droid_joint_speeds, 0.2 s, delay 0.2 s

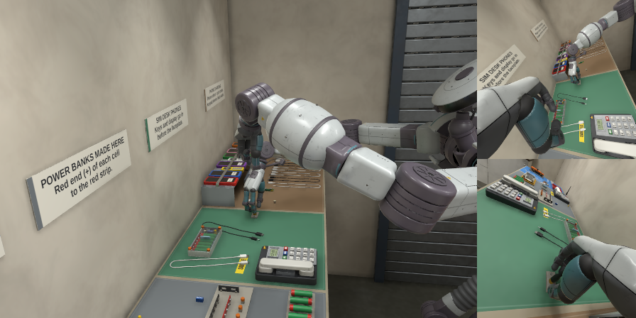R joints 112 43 -88 75 109 -56 -42, 865 -189 45, -1 0 -100, 40 92 -1, 33, tips 22 32 153, 33 85 155, 9 84 155. L joints 133 50 -81 82 112 -78 -25, 800 248 383, 0 0 -100, -50 87 0, 10, tips 24 -37 133, 26 -80 136, 9 -55 93. Torso joints 413. Base. Camera 599 1330 773, 20 -93 -31, -98 -20 -4

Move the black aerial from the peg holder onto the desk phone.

[0.00, 0.00, 0.00, 0.00, 0.00, 0.00, 0.00, 0.82, 0.000, 0.015, 0.000, 0.000, -0.015, 0.000, 0.000, -0.020, 0.000, 0.00, 0.00, 0.00, 0.00, 0.00, 0.00, 0.00, 0.92, 0.000, 0.000, 0.000, 0.000, 0.000, 0.000, 0.000, 0.000, 0.000, 0.000, 0.000, 0.000, 0.00]
